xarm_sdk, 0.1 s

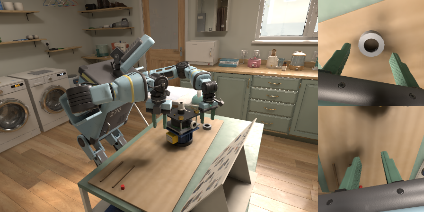R 501 -163 191, 0 0 -100, 96 28 0, 37. L 610 215 70, 0 1 -100, -49 -87 -1, 72. Base. Camera 931 -845 633, -49 78 -39, 86 52 -5
right.set_servo_cartesian([501.2, -162.5, 191.2, -179.9, 0.0, 106.1])
right.set_gripper_position(283)
left.set_servo_cartesian([609.7, 215.4, 69.9, -179.7, 0.5, -29.0])
left.set_gripper_position(555)
base.move(0.0, 0.0, 0.0)

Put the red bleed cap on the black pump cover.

right.set_servo_cartesian([493.0, -214.6, 165.3, -179.9, 0.0, 100.1])
left.set_servo_cartesian([609.9, 215.1, 70.2, -179.6, 0.5, -29.0])
base.move(0.0, -0.2, 0.0)
